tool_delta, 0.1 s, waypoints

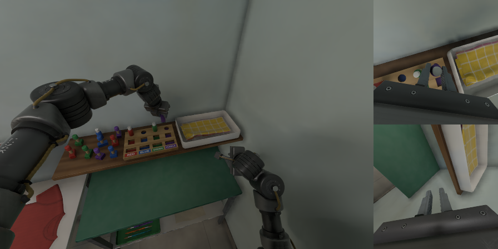R 206 558 399, 4 74 67, 4 -67 74, 18. L -131 473 613, 11 89 44, 97 0 -26, 26. Base. Head 0 41. Camera 1643, 0 66 75, 100 0 0

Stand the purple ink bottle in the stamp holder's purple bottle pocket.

R500500500500500500501 L493508530501500497494 B500500500 E501498
